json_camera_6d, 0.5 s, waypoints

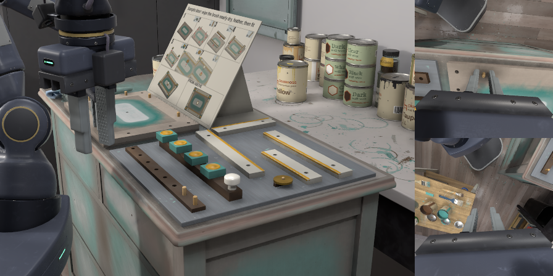R -139 1 701, 1 94 34, 62 -27 73, 26. L -264 -35 1380, 1 94 35, -46 -31 83, 20. Base. Camera 480, -1 -94 -35
{"right": {"position": [-0.139, 0.001, 0.701], "rotation": [-0.783, -0.211, 0.585, 0.621, -0.273, 0.734], "gripper": 0.026}, "left": {"position": [-0.264, -0.035, 1.380], "rotation": [-0.889, 0.169, -0.425, -0.458, -0.306, 0.835], "gripper": 0.020}, "base": [0.000, 0.000, 0.000]}

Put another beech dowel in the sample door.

{"right": {"position": [-0.140, 0.001, 0.701], "rotation": [-0.783, -0.212, 0.584, 0.621, -0.273, 0.734], "gripper": 0.026}, "left": {"position": [-0.232, -0.056, 1.318], "rotation": [-0.888, 0.165, -0.428, -0.459, -0.302, 0.836], "gripper": 0.024}, "base": [0.000, 0.000, 0.000]}
